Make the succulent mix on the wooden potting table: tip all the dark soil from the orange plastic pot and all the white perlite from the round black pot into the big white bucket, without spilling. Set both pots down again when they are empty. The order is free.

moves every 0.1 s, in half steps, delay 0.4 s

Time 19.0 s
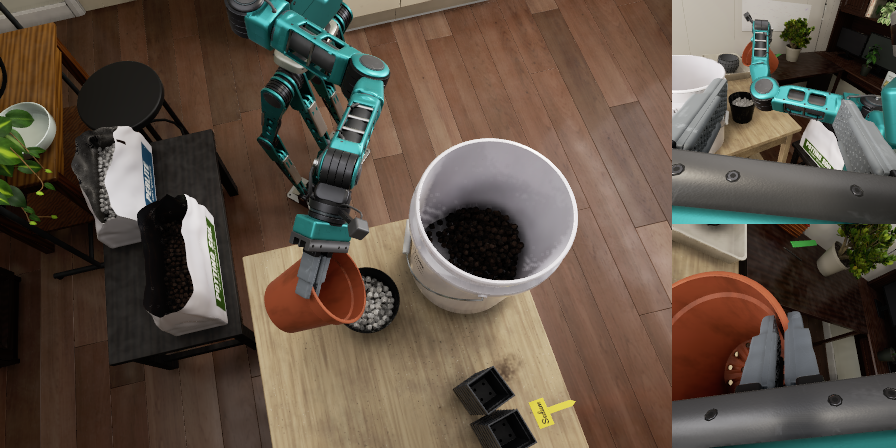C568 R470707298472547416434427481009e500710412 L525659493463507407407503537094e572722559

R431584487504512466500e466508467
R435588487502512466500e464508467
R441592488501510464500e460512466
R451594489501508464500
R457598492501506464500
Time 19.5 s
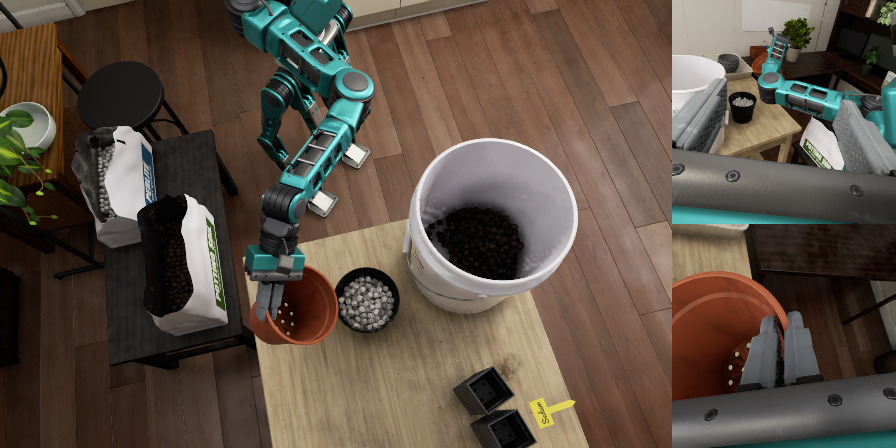C568 R449728294479560423412453488009e493710403 L525659493463507407407503537094e572722559

R470602496501502466500
R480604497500500468500
R490602501502500472500
R494594501501500478500
R498572502500500486500
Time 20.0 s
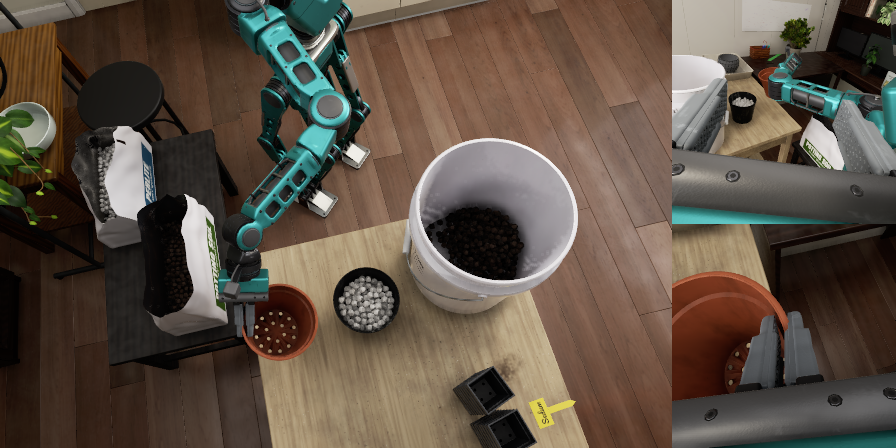C568 R435755291494565424401486495009e481714394 L525659493463507407407503537094e572722559

R500554502
R502538502500500498500
R500528500500500498500
R500516500
hold
